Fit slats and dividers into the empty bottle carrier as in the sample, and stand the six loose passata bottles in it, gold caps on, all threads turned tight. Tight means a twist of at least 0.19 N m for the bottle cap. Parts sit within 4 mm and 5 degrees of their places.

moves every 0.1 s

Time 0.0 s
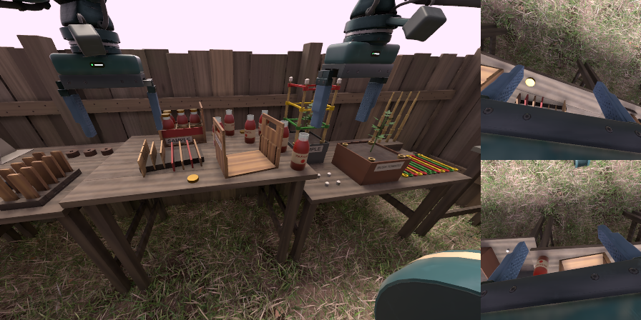C530 R546524333500600501406500467110e597492282 L439528331499600500406499467110e412488262

hold
R500498500 L500498500
R500493500e500493500 L500493500e500493500
R500487500e500486500 L500487500e500486500
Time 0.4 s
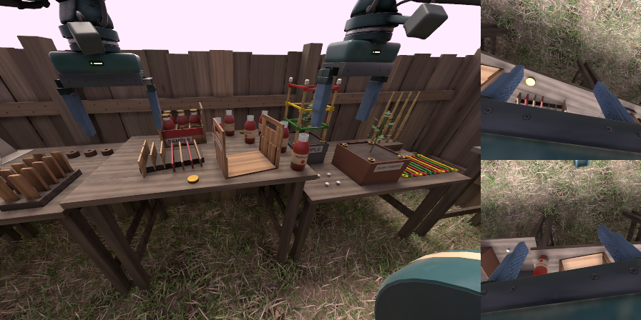C530 R546524333500600501406500467110e597492282 L439528331499600500406499467110e412489262

R500481500e500481500 L500481500e500481500
R500476500e499479500 L500477500e501480500
R500474500e498477500 L500474500e502479500
R500478500e499479500 L500477500e501479500
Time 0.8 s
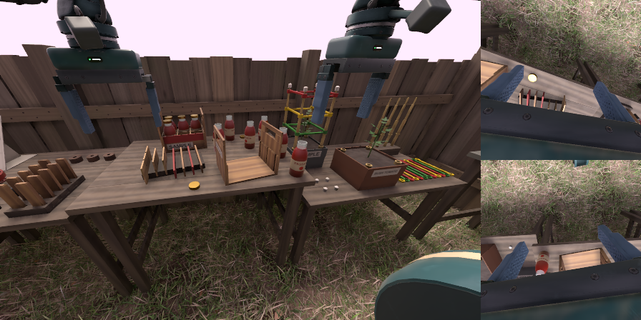C530 R546522333500600501406500467110e597492282 L439526331499600500406499467110e412489262

R500480500e500480500 L500480500e500480500
R500481500e501480500 L500482500e499480500
R500479500e500479500 L500479500e500479500
R500479500e500479500 L500478500e500479500
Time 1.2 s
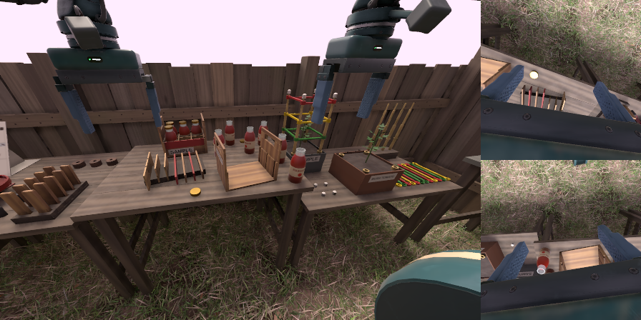C530 R546522333500600501405500467110e597492282 L439526331499600500406499467110e412489262

R500479500e500479500 L500479500e500479500
R500481500e500480500 L500481500e499480500
R500480500e500480500 L500480500e500480500
R500481500e500480500 L500480500e500480500
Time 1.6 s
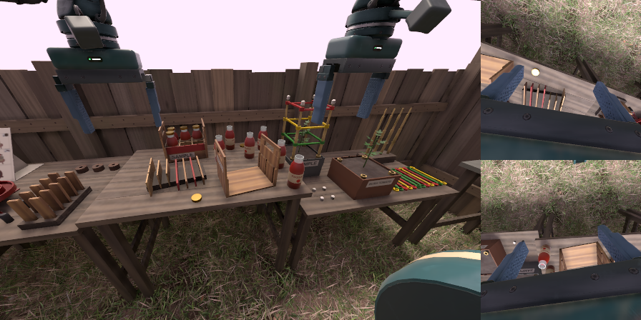C530 R546522333500600501405500467110e597492282 L439526331499600500406499467110e412489262

R500481500e500480500 L500481500e500480500
R500481500e501480500 L500482500e499480500
R500484500e502481501 L500484500e498480500
R500490500e502486501 L500490500e498485500
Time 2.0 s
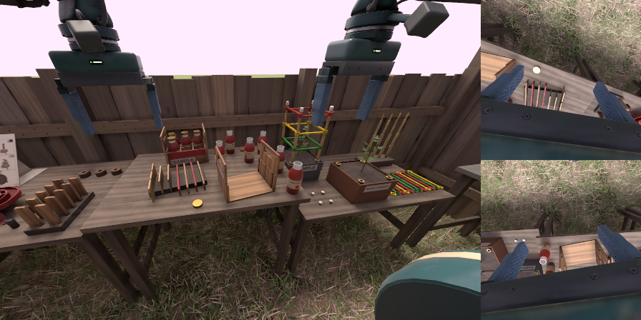C530 R546524333500600501406501467110e597492282 L439528331499600500406499467110e412489262

hold
hold
hold
hold
hold
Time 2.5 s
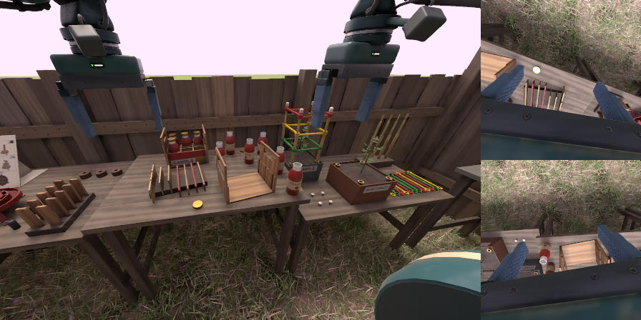C530 R546524333500600501406500467110e597492283 L439528331499600500406499467110e412488262

hold
R503500501500502500500
R509500503501505501500
R516499504502508502500
R524500506502512502500
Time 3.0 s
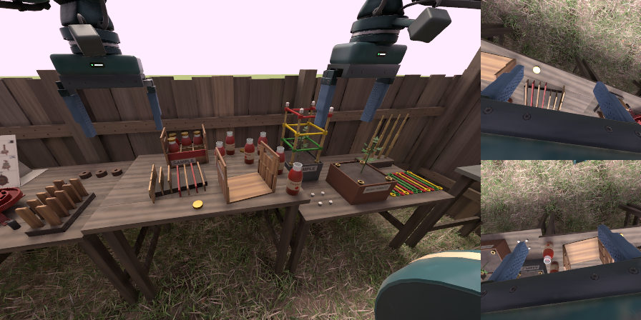C530 R550524334499600502404499474110e600493281 L439528331499600500406499467110e412488262

R532501508502517503500e516511489
R538504508503520504500e519515487
R542508508502523505500e521520487
R545513508501525505500e522525489
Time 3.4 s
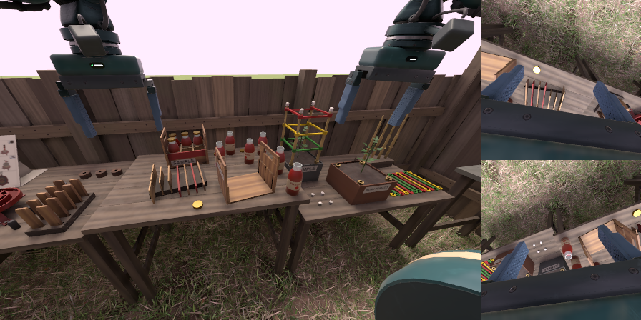C530 R565526337494600507400493502110e608500277 L439528331499600500406499467110e411488262

R547518508500526506500e523530490
R546524507499527506500e522534492
R543530508497528507500e519538495
R537536509496527507500e516541500
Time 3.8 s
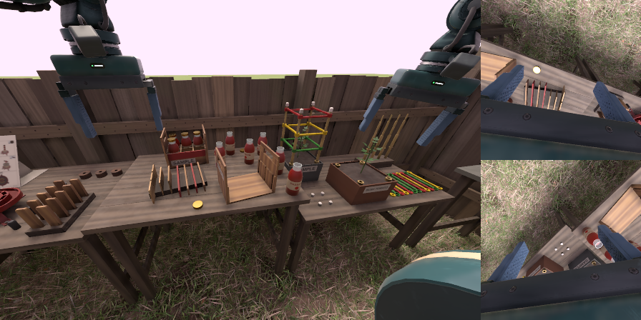C530 R585536341486599509411484542110e617515273 L439528331499600500406499467110e411488262

R529542511494525506500e513543504
R519545512493523505500e508541511
R510546515492522504500e503539517
R500544517492519503500e500538521
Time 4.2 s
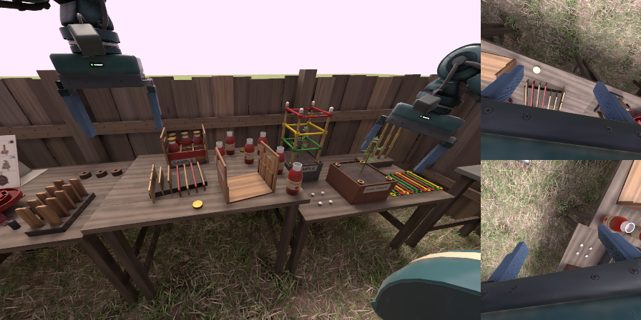C530 R594554346480598505433482572110e621533277 L439528331499600500406499467110e411488262

R491542519492517501500
R484537521493514498500e491531528
R479531521494512496500e486525530 Le499499500
R474524522495510495500e485518529
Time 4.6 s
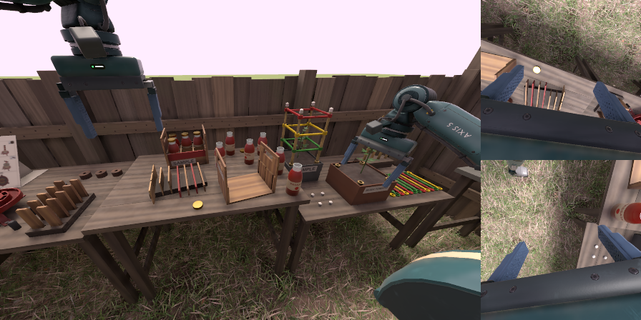C530 R588571355481598499450491586110e617547289 L439529331499600500406499467110e411488262

R473518521497509494500e483511529
R474513520498508494500e482509527
R475508518499507493500e482504525
R477504516501505493500e484500521
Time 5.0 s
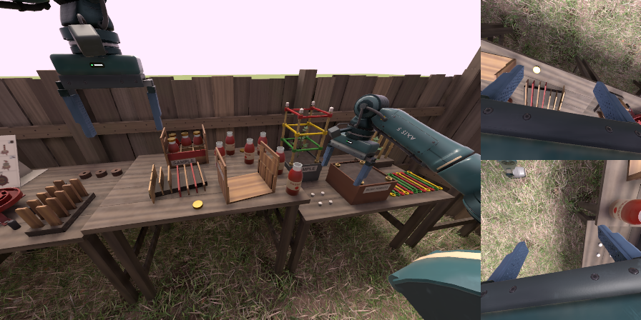C530 R577577364490599497461499592110e609550301 L439528331499600500406499467110e411488262

R480500514502504493500e486498517
R484499511502504494500e487498515
R488499509501503496500e490497511
R492499506501502497500
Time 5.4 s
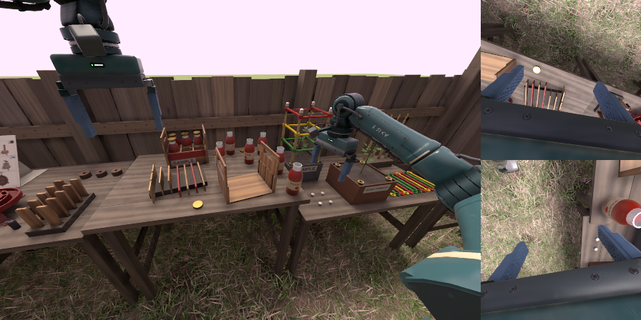C530 R570577369498600499467500594110e603549308 L439528331499600500406499467110e411488262

R495499503
hold
hold
hold
B503499499
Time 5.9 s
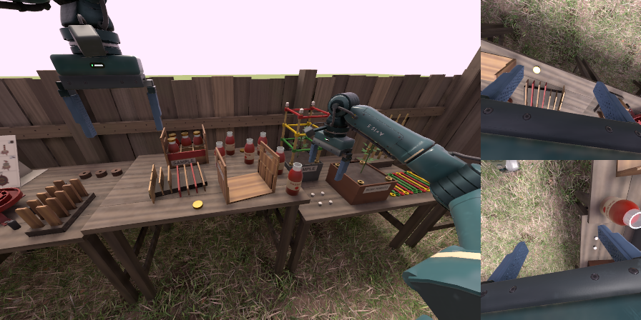C530 R568577370500600500467500595110e602549309 L439528331499600500406499467110e411488262

B511495497
B521491494
B530487492
B538483489
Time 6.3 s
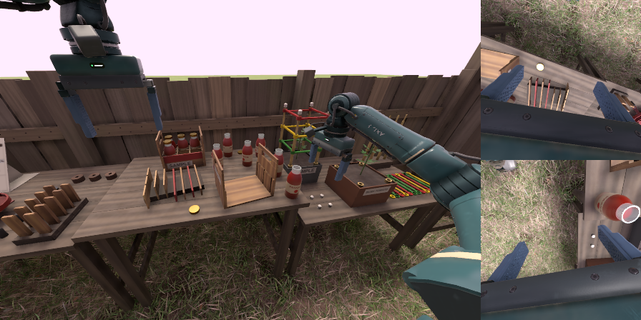C530 R568577370500600500467500595110e602549309 L439528331499600500406499467110e411488262

B546479487
B552476485
B557474484
B560473483
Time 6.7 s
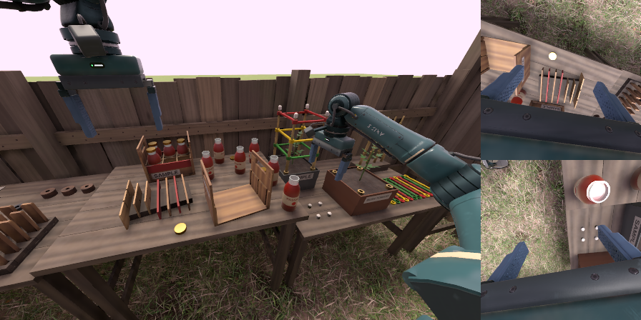C530 R568577370500600500467500595110e603549309 L439528331499600500406499467110e411488262

B562472483
B562472482
B560473483
B557474484
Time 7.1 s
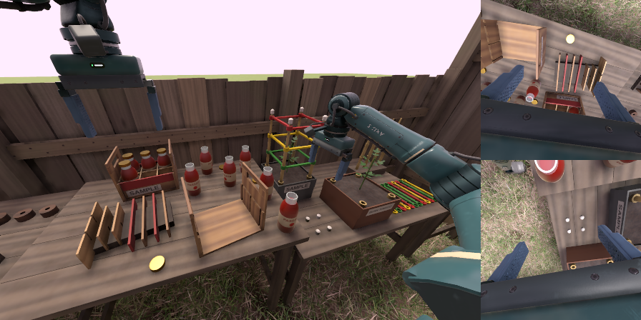C530 R568577370500600500467500595110e602549308 L439528331499600500406499467110e411488262

B553476485
B547479486
B540482488
R500499499 B531486491
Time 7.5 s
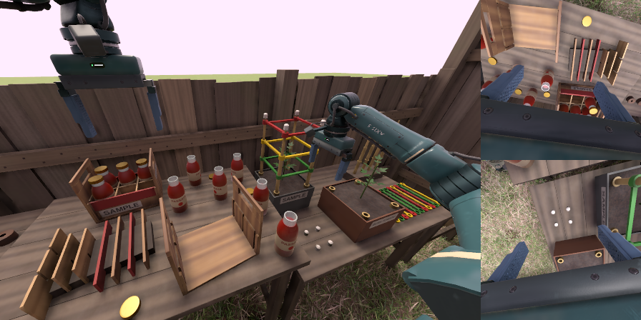C530 R568577370500600500467500595110e602549308 L439529331499600500406499467110e411488262

B522490494
B513495497
hold
hold
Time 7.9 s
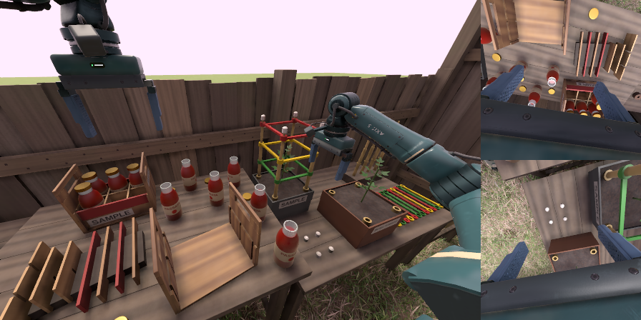C530 R568577370500600500467500595110e602549308 L439528331499600500406499467110e411488262

hold
hold
hold
hold
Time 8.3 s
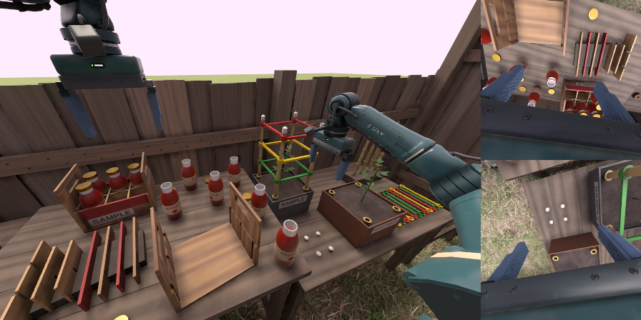C530 R568577370500600500467500595110e602549309 L439528331499600500406499467110e411488262

hold
L496511500500499500495
L490524501500498500486
L484538502500497500500
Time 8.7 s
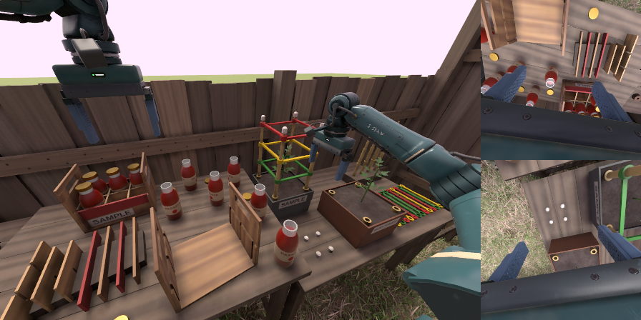C530 R568577370500600500467500595110e602549309 L437533331499600500406499466098e409489262

L480547503500497500488e481512500
L479551503500497500500e481514501
L478552502500496500490e478519503
L478553502500496500500
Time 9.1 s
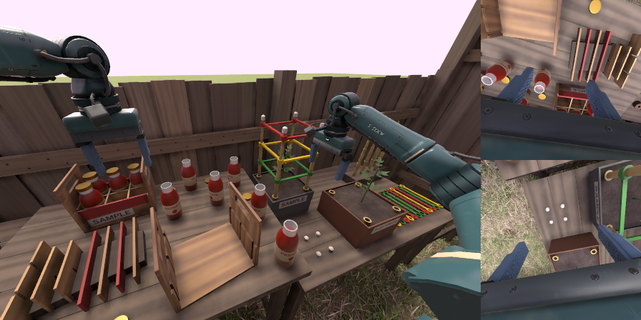C530 R568577370500600500467500595110e602549309 L428554332499600500408499461078e400496262

L478553502500496500490e476528505
L479552503500496500500
L478552503500496500490
L478552502500497500500e482531504
